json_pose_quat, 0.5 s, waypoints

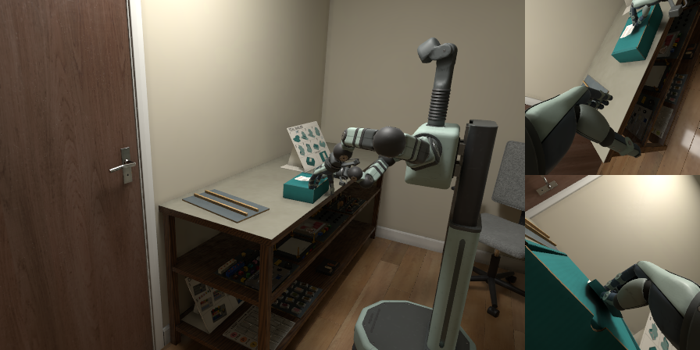R 572 -101 881, 75 4 -66, 66 5 75, 0, tips 13 33 104, 17 43 106, 3 42 104, -10 39 102. L 408 252 946, -1 0 -100, -90 43 1, 81, tips 12 11 103, 18 -89 104, 3 -89 105, -11 -90 102. Base. Camera -22 1562 1413, 45 -84 -29, -88 -48 2
{"right": {"position": [0.572, -0.101, 0.881], "rotation": [0.286, 0.621, 0.667, 0.296], "gripper": 0.000, "thumb": [0.013, 0.033, 0.104], "index": [0.017, 0.043, 0.106], "middle": [0.003, 0.042, 0.104], "ring": [-0.010, 0.039, 0.102]}, "left": {"position": [0.408, 0.252, 0.946], "rotation": [0.005, 0.535, -0.845, -0.002], "gripper": 0.081, "thumb": [0.012, 0.011, 0.103], "index": [0.018, -0.089, 0.104], "middle": [0.003, -0.089, 0.105], "ring": [-0.011, -0.090, 0.102]}, "base": [0.000, 0.000, 0.000]}

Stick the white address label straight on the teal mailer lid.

{"right": {"position": [0.590, -0.100, 0.894], "rotation": [0.295, 0.641, 0.646, 0.291], "thumb": [0.012, 0.042, 0.100], "index": [0.017, 0.036, 0.103], "middle": [0.004, 0.039, 0.103]}, "left": {"position": [0.407, 0.252, 0.946], "thumb": [0.013, 0.011, 0.103], "index": [0.018, -0.088, 0.104], "ring": [-0.011, -0.090, 0.103]}}
